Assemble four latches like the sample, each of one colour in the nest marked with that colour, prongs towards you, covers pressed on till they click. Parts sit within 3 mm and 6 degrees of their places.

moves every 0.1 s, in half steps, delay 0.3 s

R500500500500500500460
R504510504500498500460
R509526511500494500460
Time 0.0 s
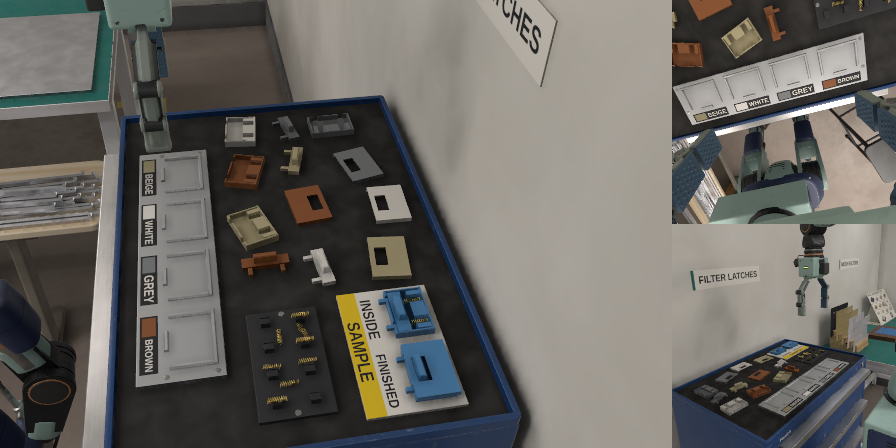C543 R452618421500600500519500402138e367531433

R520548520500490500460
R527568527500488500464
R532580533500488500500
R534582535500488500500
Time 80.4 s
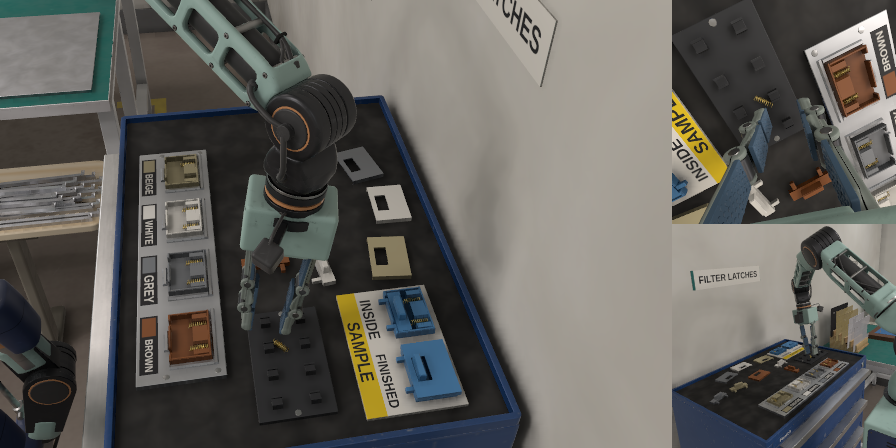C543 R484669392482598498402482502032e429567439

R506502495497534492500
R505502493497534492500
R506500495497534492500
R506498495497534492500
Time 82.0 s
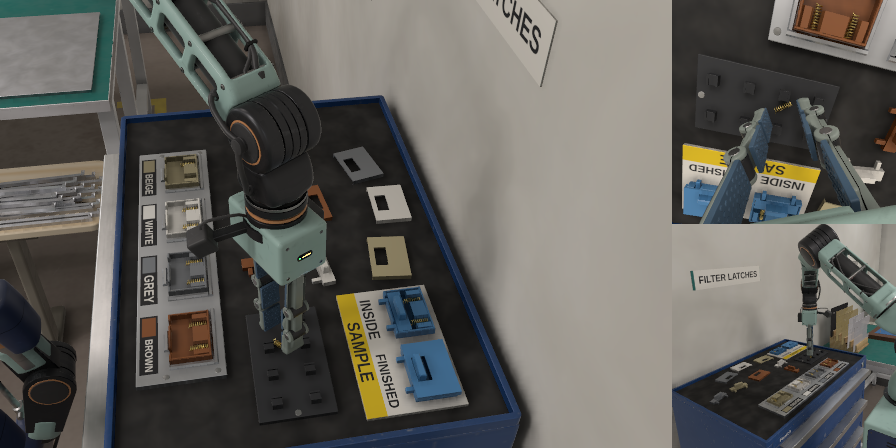C543 R487671389500600500437499578032e428566443

R500516502
R500516500
R500512500500502500500
R500506500
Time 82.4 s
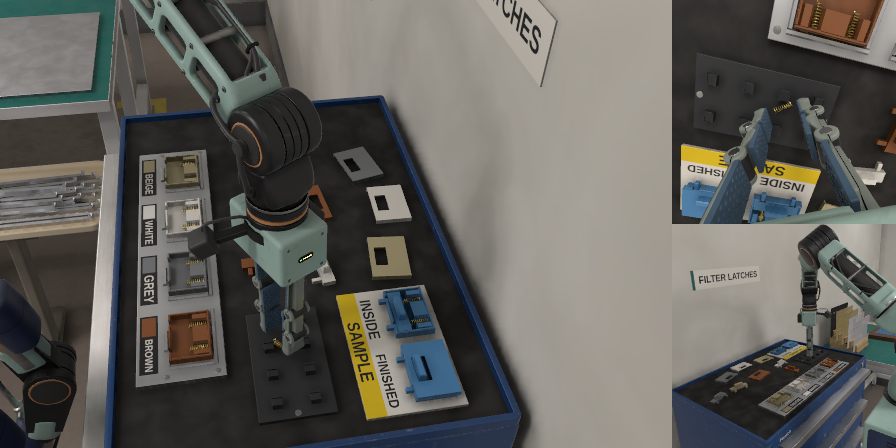C543 R487672389500600500437499578032e428566443

hold
R500502500500500500488
hold
R500500500
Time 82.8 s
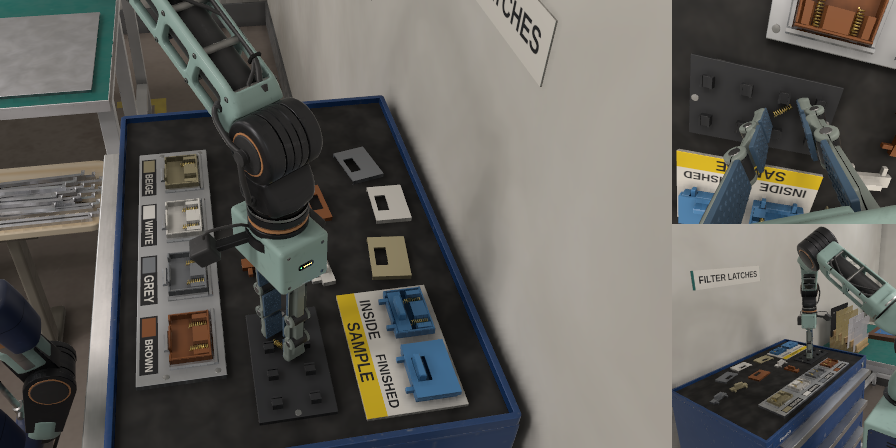C543 R487675389500600500438499578032e429567442

hold
hold
hold
R500486500
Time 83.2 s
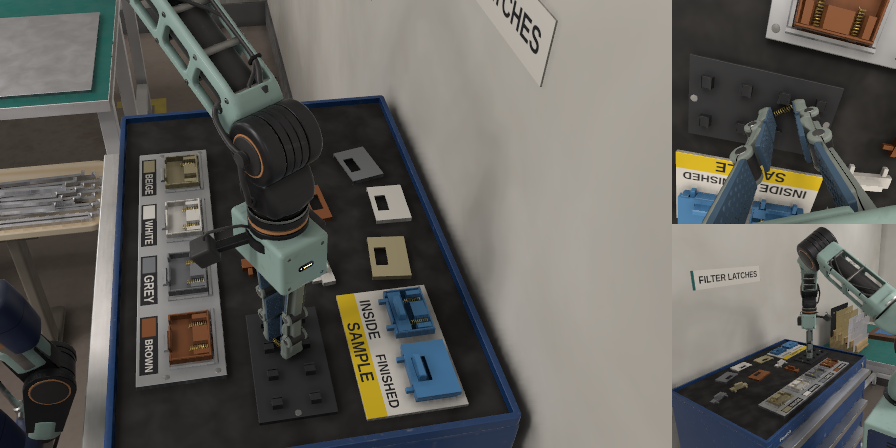C543 R487675389500600500438499578022e429567442

R498474502500498498500
R490478517500490496500
R480488538500480496500
R467488564499472494500
R457486583501468494500
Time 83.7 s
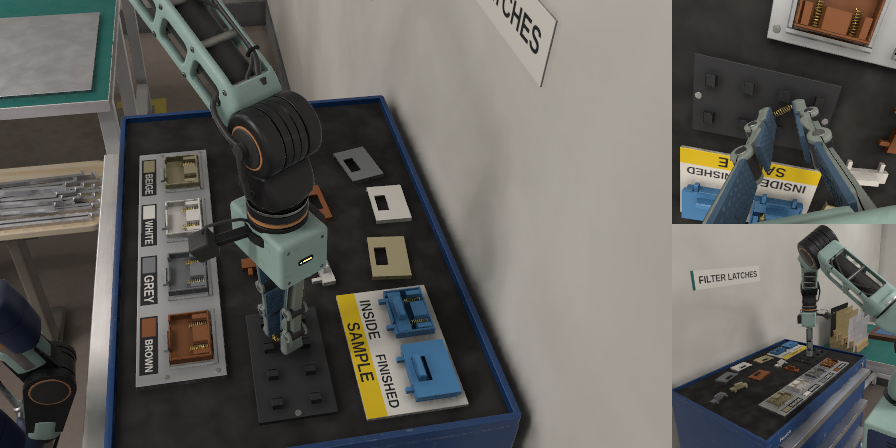C543 R487672389500600500437500578022e428566443

R450488594501468494500
R450494592499468494500
R452496592499468494500e429454530
R452496594499468494500
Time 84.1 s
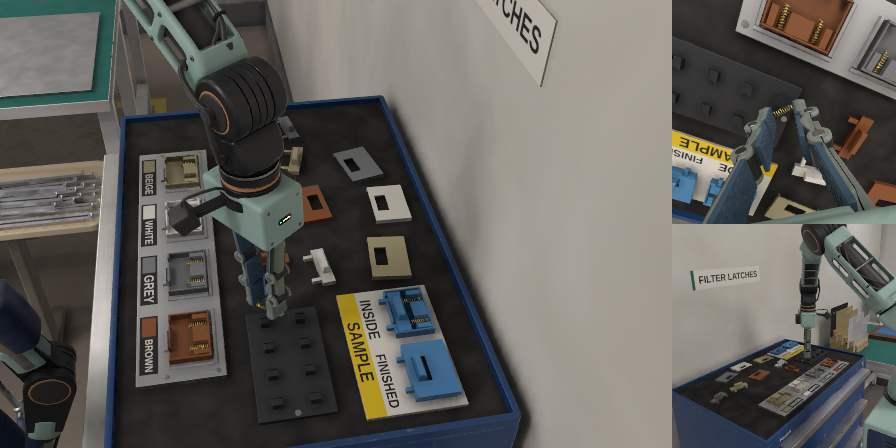C543 R481669402505600501424503565022e418555449

R452498592499468492500
R450500594499466492500
R450498592497466494500
R452500592497468494500
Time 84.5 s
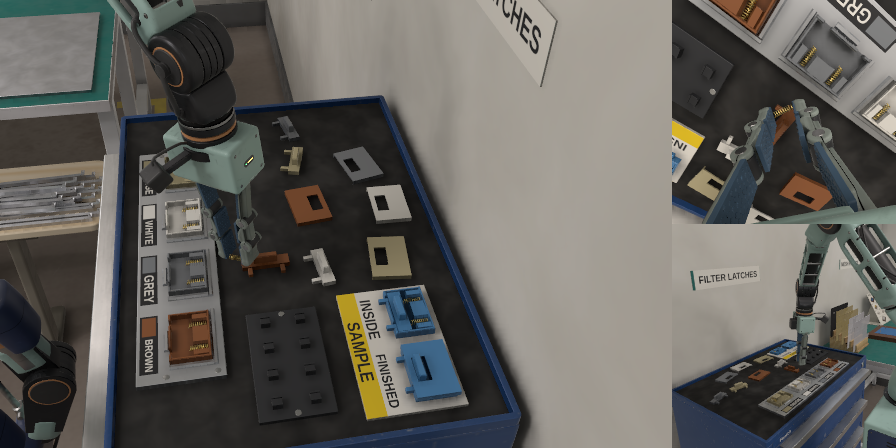C543 R470668422510599502411508545022e402545455

R452502594497468492500
R452504592497468492500
R451504590495468492500
R455504585495468492500
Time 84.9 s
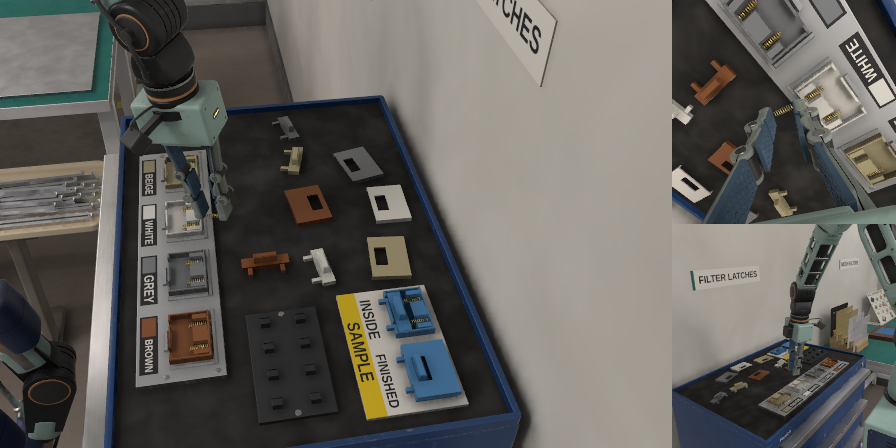C543 R459668443516599503403515521022e386538455

R465504566497474494500
R477504545498480496500
R490502523500488498500
hold
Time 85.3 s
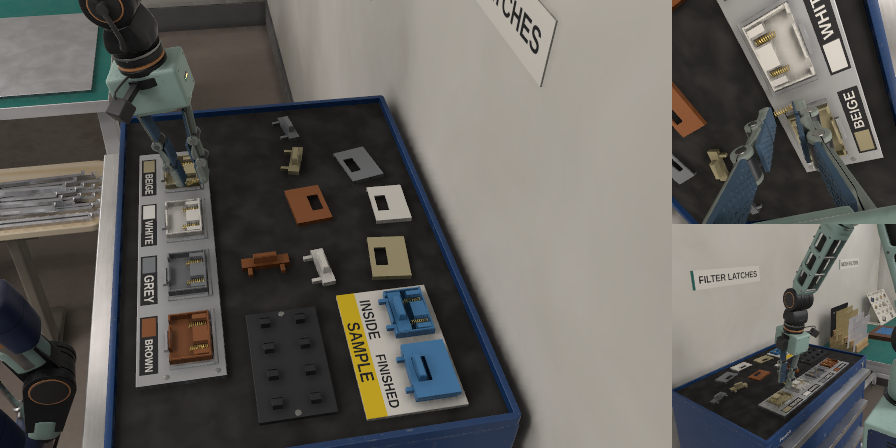C543 R448669462522598504402522496022e375535455

hold
hold
R500504500504516500500
R500510498506528501500
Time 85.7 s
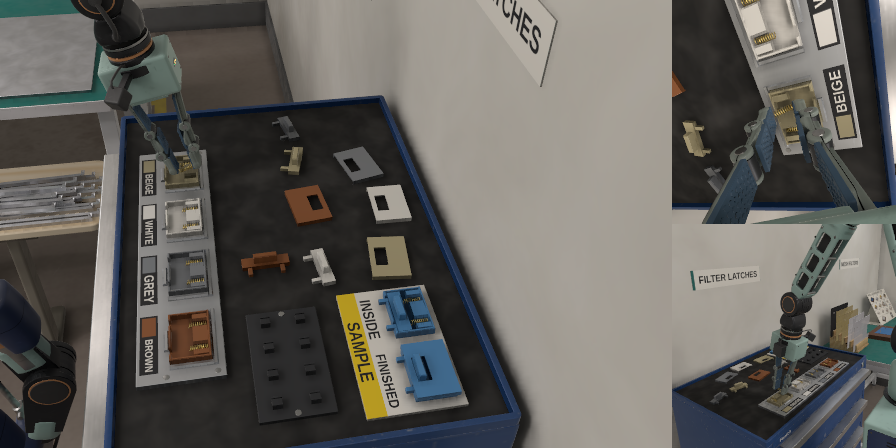C543 R445669468523597505404524486022e373534455

R500514498504520502500
R502514500502506500500
R500510500
R500506500
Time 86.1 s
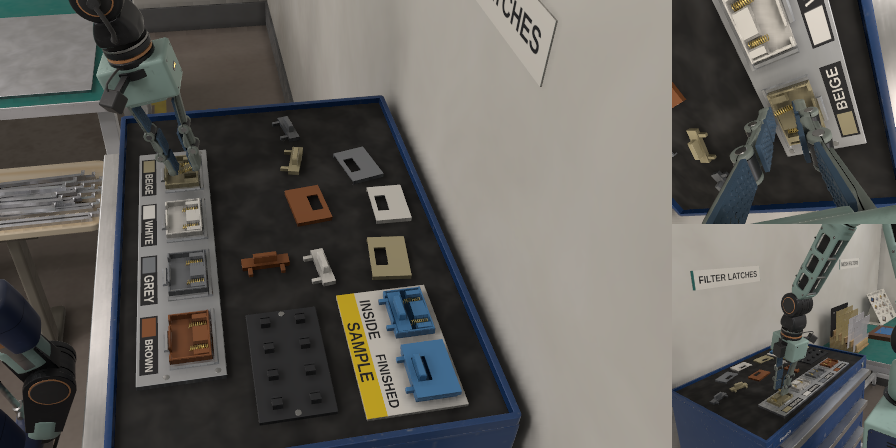C543 R445670468523597505403523497022e374534456

R500504500
R500502500500500500504
hold
hold
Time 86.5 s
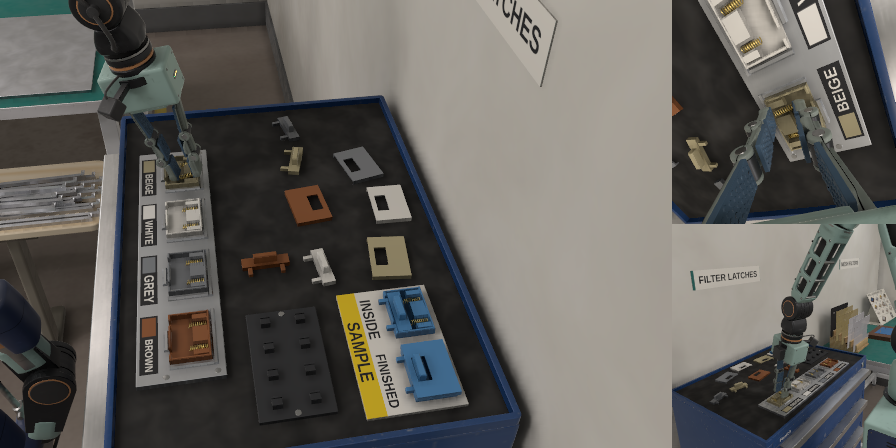C543 R445673468524597505403524500022e376535457

hold
hold
R502500502
R504500502
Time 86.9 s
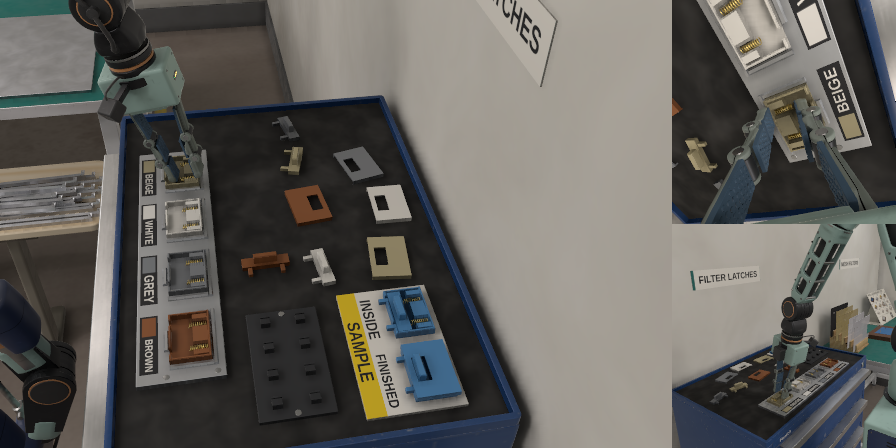C543 R445673468524597505403524500026e376535457

hold
hold
hold
R496486498
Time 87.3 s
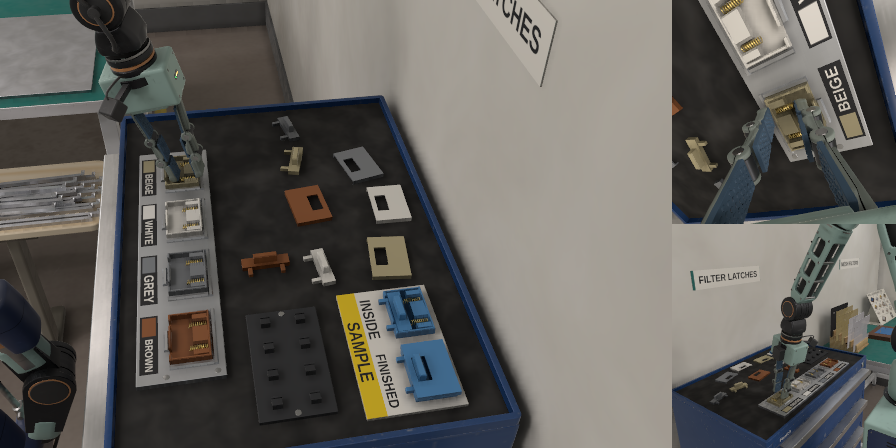C543 R446673468524597505403524500027e376535458

R496472498500498500515
R502472502498488500500
R515482506496478500500
R527494511494470501500
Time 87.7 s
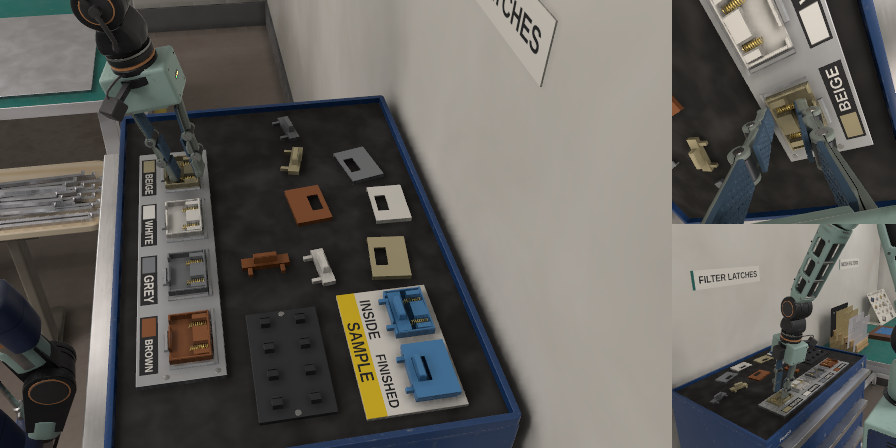C543 R446672468524597505403524500026e375535457

R536498512494464501500
R540500514494462501500
R542500514494462501500
R540500514494462501500
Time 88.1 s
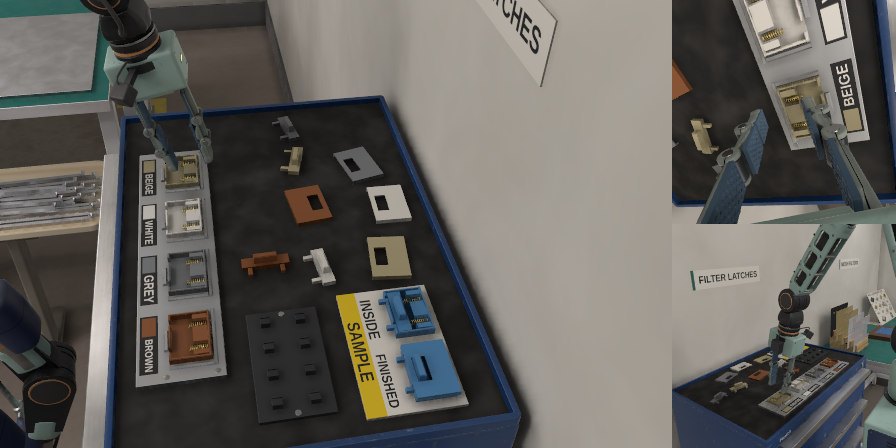C543 R448667469523597506404523485041e374534455

R538500514494462503500
R540500514494462503500
R540500516494462503500
R540500516494462503500
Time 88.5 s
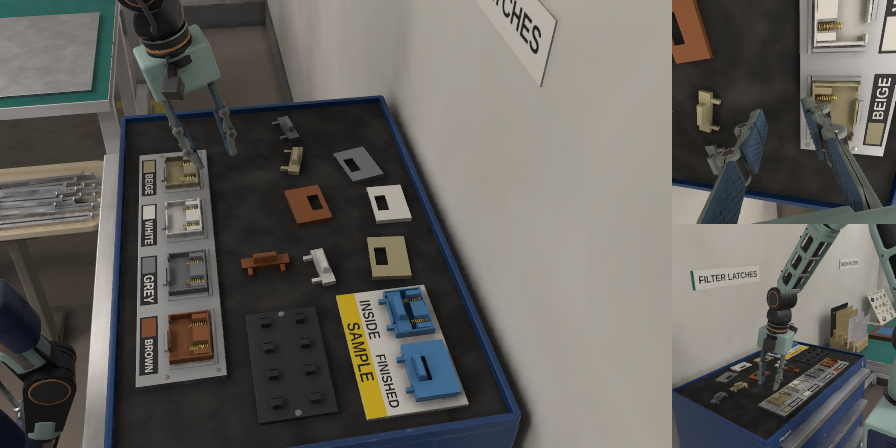C543 R457667472520598508412521457041e382537458

R538500514494462503500
R538500512494462503500
R540500514492462505500e534522518
R540500514492462505500
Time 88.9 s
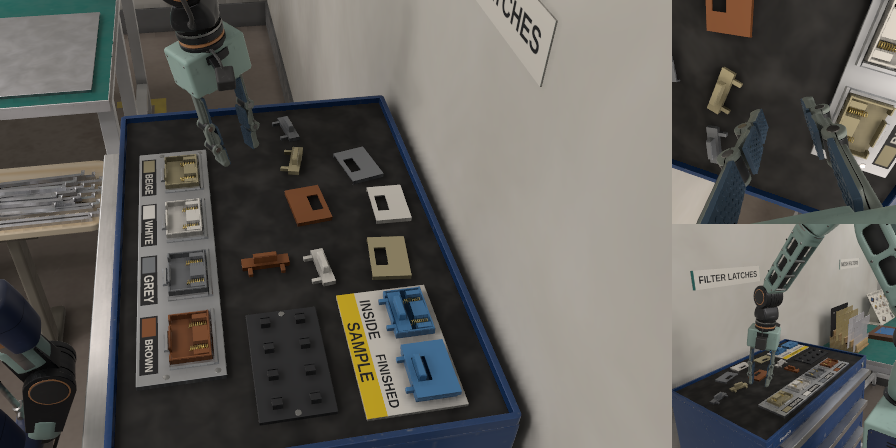C543 R466667476515599508428516433041e390541461

R538500516494464505500
R540500514494464505500
R540500514492462505500
R538502514493462507500
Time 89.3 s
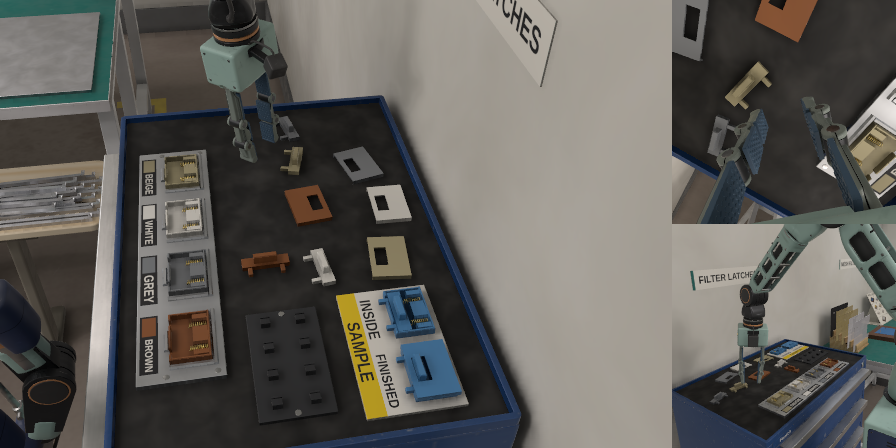C543 R474667479509599506450510414042e398546464

R536502512495464507500
R529510507494470505500
R519516506496476504500
R509512505498486502500
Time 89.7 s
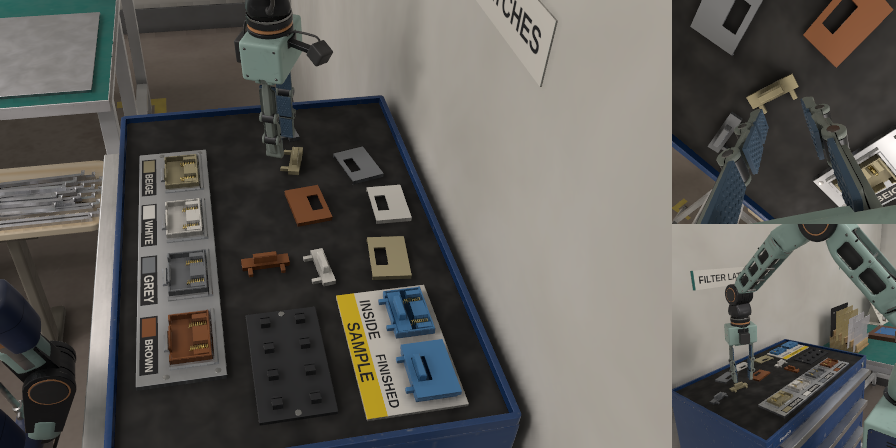C543 R482667482503600503476504403042e406552466

R504502502
hold
hold
R500510500
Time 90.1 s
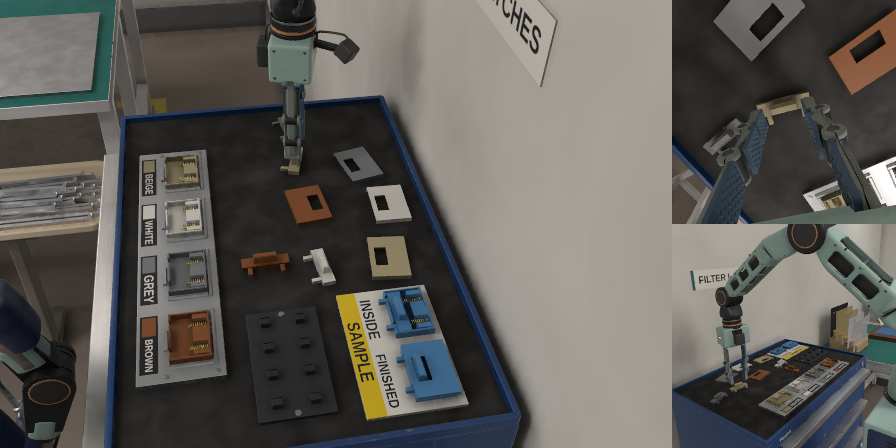C543 R487670483499600500494500400042e412557467

R500518500
R500520498
R502516498
R500510500
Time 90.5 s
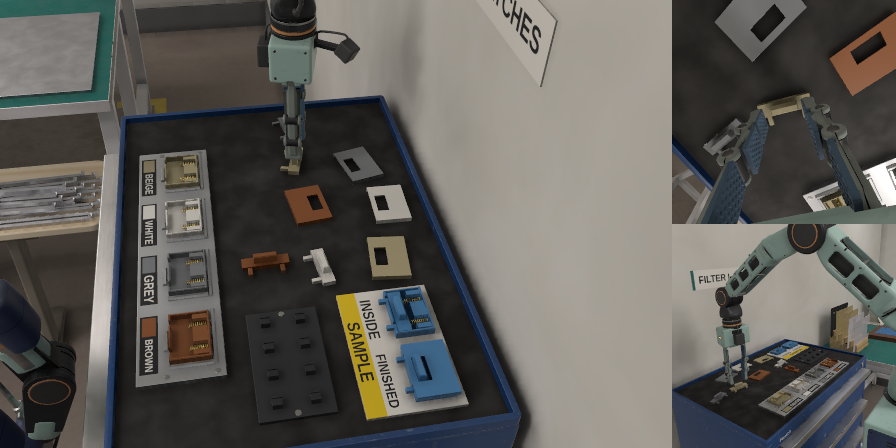C543 R487670483500600500494500400042e413557467

R500506500
hold
hold
R500500500500500500487
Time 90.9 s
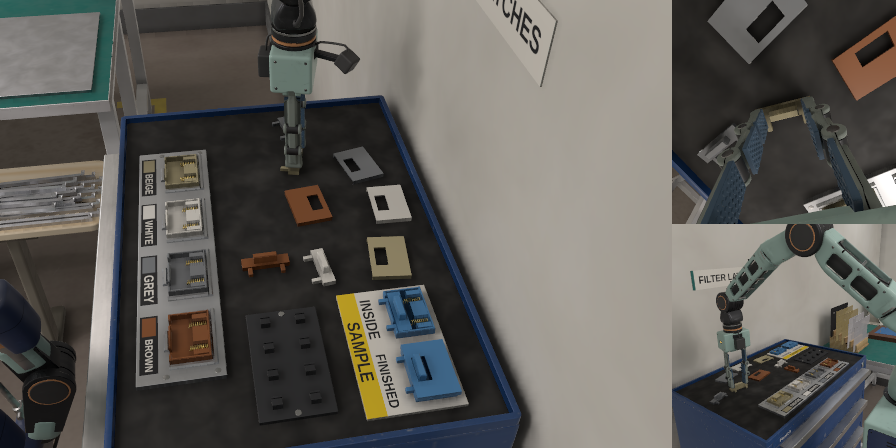C543 R487674483500600500494500400042e414559468

hold
hold
hold
hold
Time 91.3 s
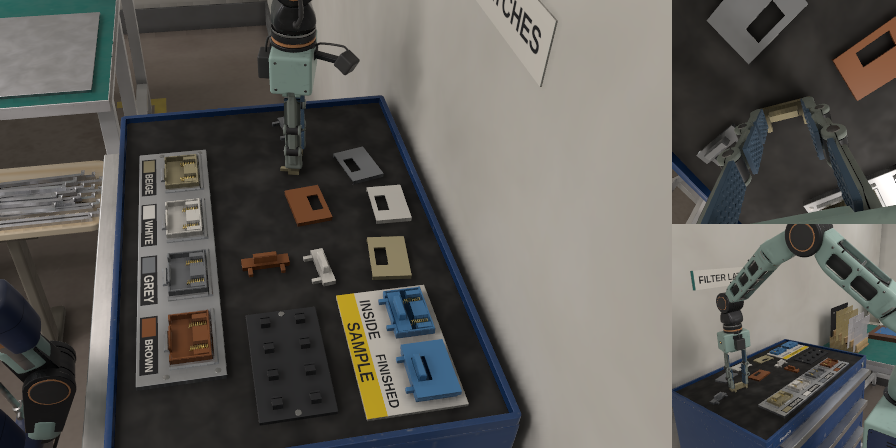C543 R487674483500600500494500400038e414559468

hold
R500486500
R498474498
R483478496500496500500
R465488492500492500500
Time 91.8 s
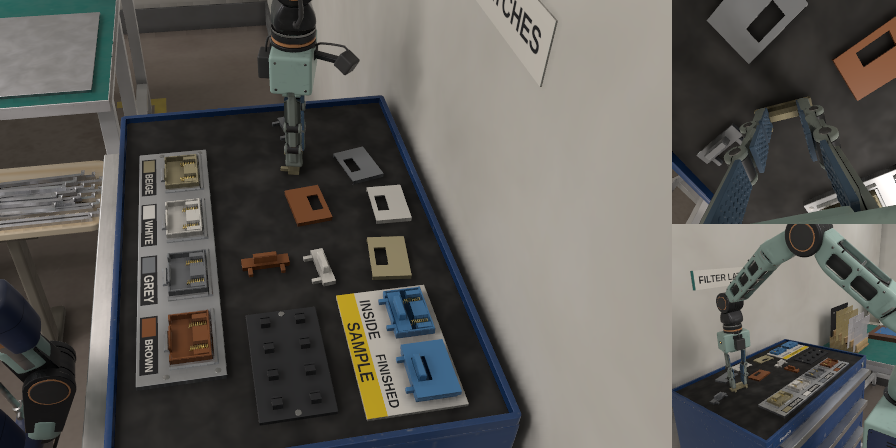C543 R487674483499600500494500400031e414559468

R440488486500490500500
R417482479500488500500
R409486478500488500500
R409494476500488502500
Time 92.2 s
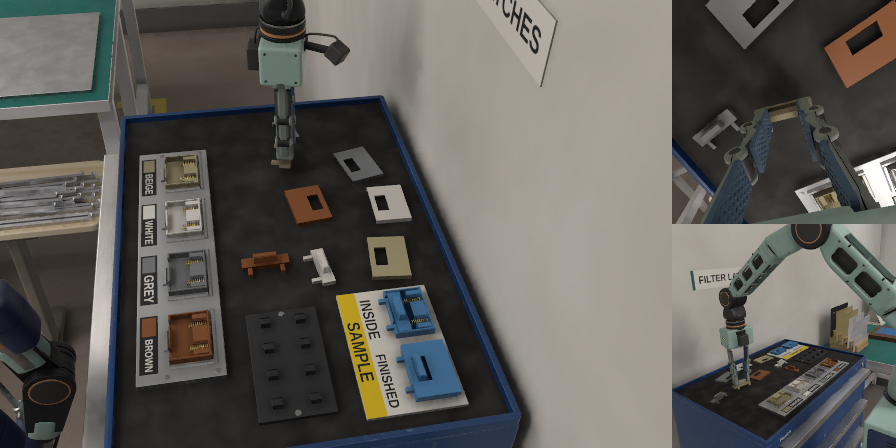C543 R482670482500600500497500400031e410555466

R413500477500488502500
R411500477498488502500
R411500479498486502500
R419500481500486500500
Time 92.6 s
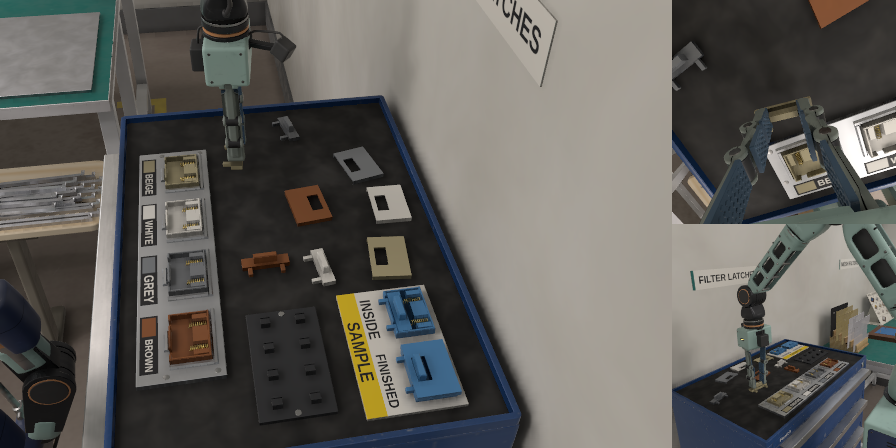C543 R463668476500600501507501400031e397544460

R438502483500490500500
R457504489500492502500
R477504496
hold
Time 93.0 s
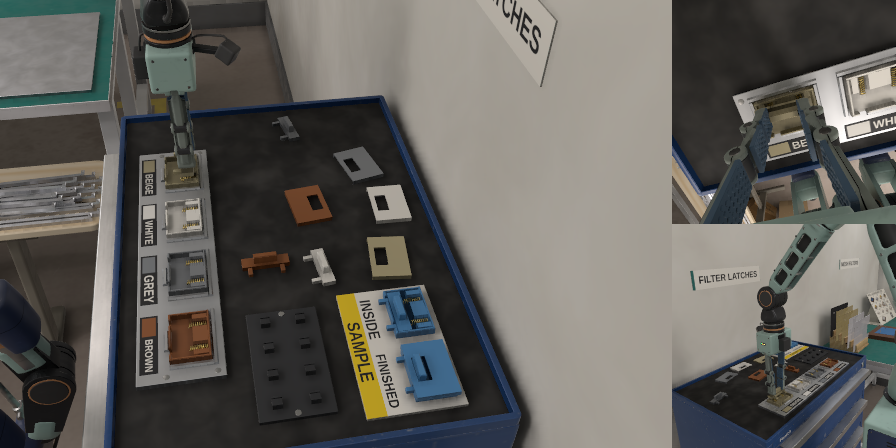C543 R444668472501600501516501401031e385537453

hold
R502502500
R502504500498500500500
R502508500
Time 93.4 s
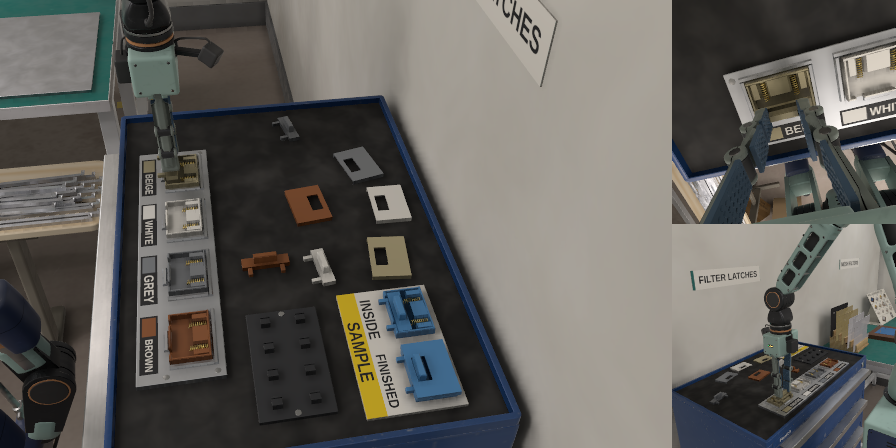C543 R440668471500600501519501402031e382535451

R502512500
R502512500
R500510500
R500506500
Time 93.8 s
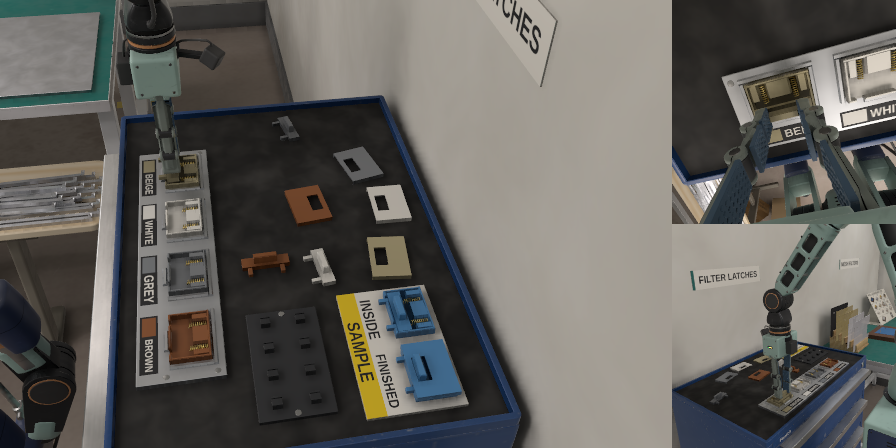C543 R440669471500600500519500402031e383536452

R500504500500500500509
hold
hold
hold
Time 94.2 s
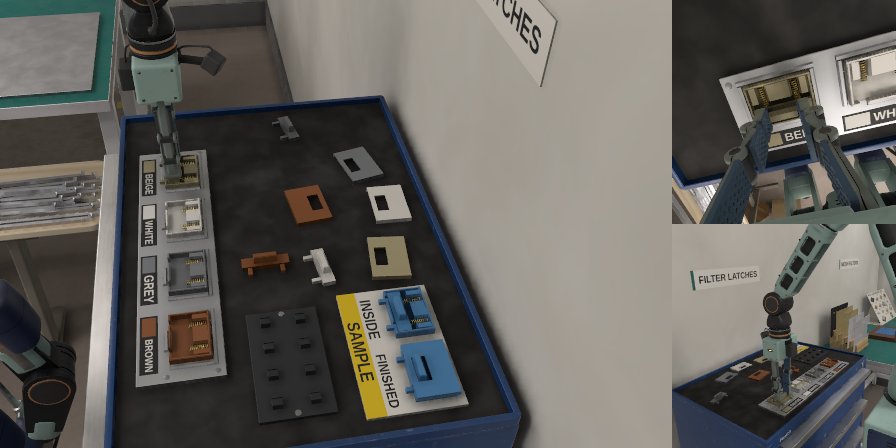C543 R441671471500600500519500402031e384536453

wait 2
R500484500
R502470502
R515476512500498500500
R533492527500494500500
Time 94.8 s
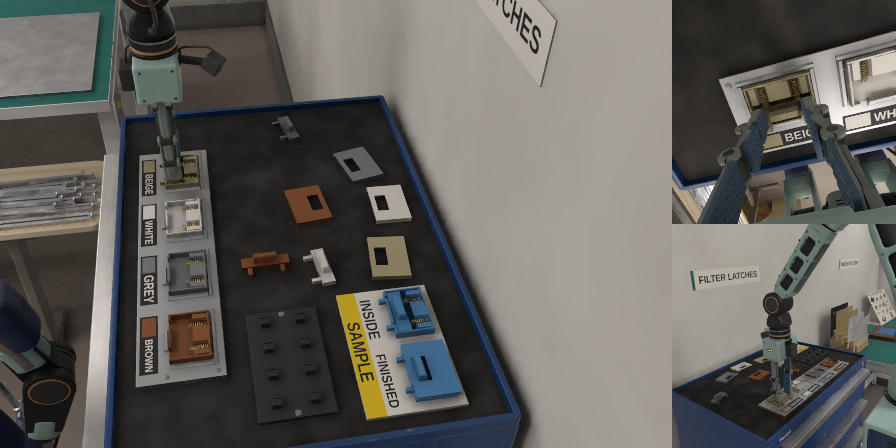C543 R441672471500600500519500402040e385537453

R555498544500492502500e534520537
R573496559500492500500
R582498566500492500500
R582502566500490500500
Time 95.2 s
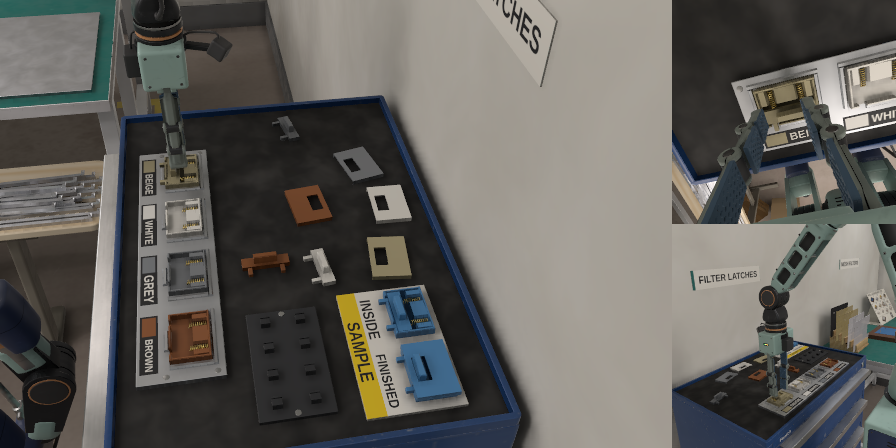C543 R444667474500600500521500402040e384536453

R583506565502490498500
R582508566502490498500
R579508564500490500500
R573510559500492498500
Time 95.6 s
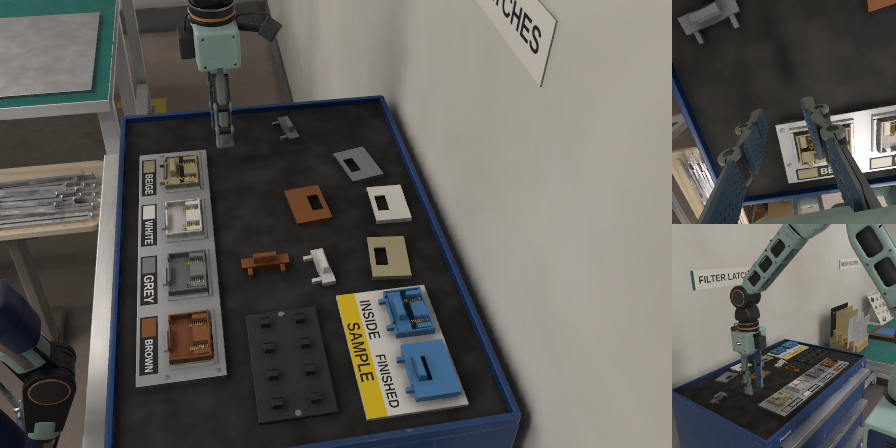C543 R461667487499600499528500404040e396544463

R557510546502494498500
R540508532502494498500
R522504516
R507502505
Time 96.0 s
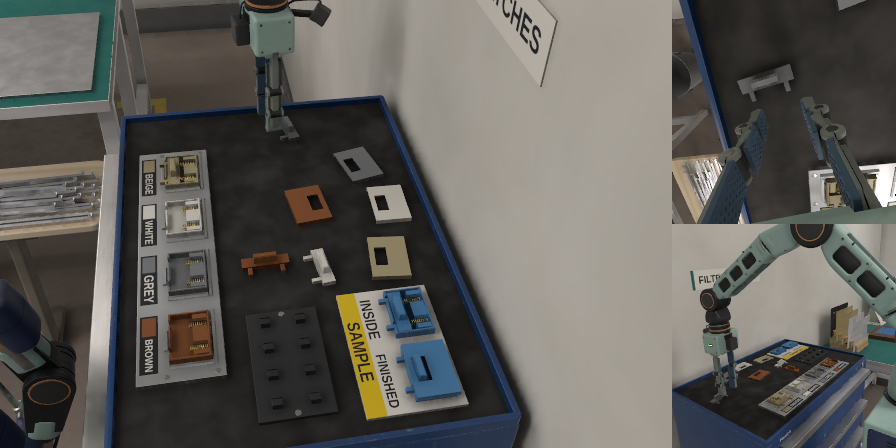C543 R478669501499600499534500406040e408556472

hold
hold
R500508500
R500516500
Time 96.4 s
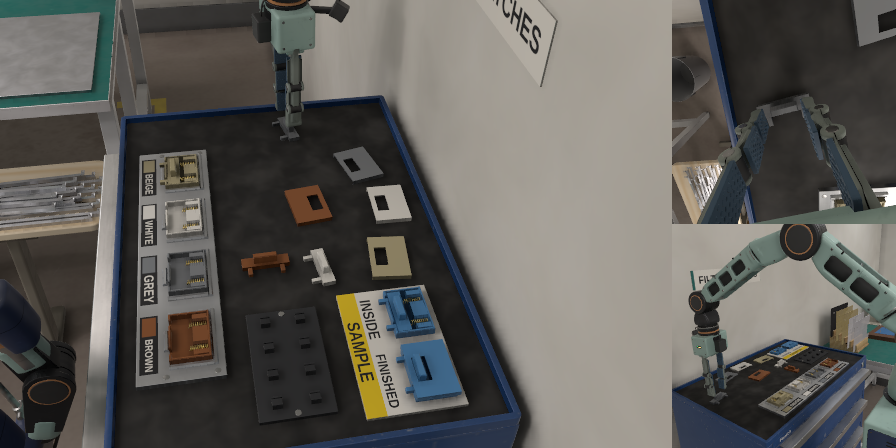C543 R483670505499600499537500407040e412561474

R500520500
R500518500
R500512500
R500506500
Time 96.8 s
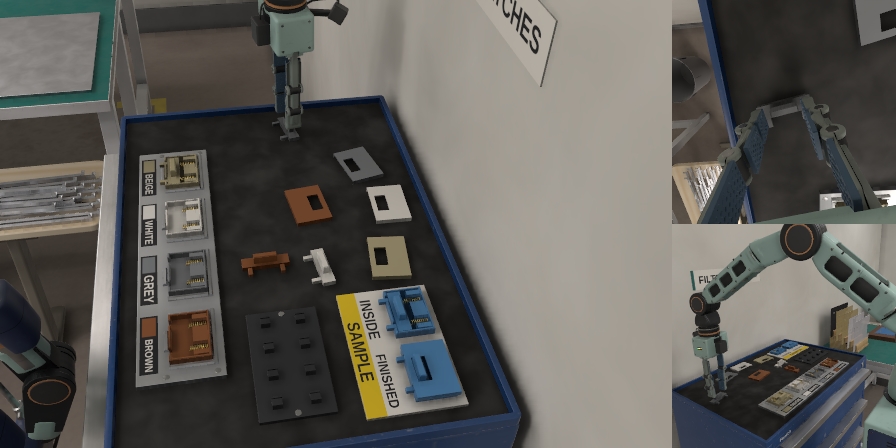C543 R483671505499600500537500407040e412561474

hold
hold
R500500500500500500488
hold
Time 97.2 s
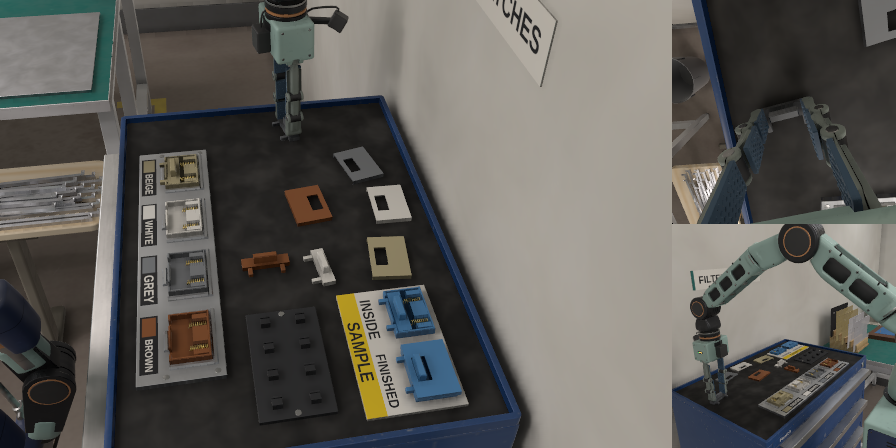C543 R483674505499600500537500407040e413562474

hold
hold
hold
hold
